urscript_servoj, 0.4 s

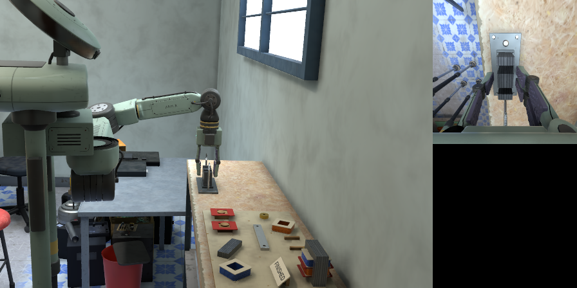R joints -89 104 75 100 -107 -101 86, 612 291 59, 0 0 -100, 98 -18 0, 44. Torso joints 560. Base. Camera 201 -1258 531, 27 94 -23, 96 -26 5
servoj([-1.5600, 1.8155, 1.3152, 1.7538, -1.8632, -1.7710, 1.4962])
rq_move(162)
set_torso([0.560])
set_base([0.000, 0.000, 0.0000])

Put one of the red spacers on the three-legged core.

servoj([-1.5408, 1.8811, 1.2536, 1.6956, -1.9297, -1.8322, 1.4987])
rq_move(81)
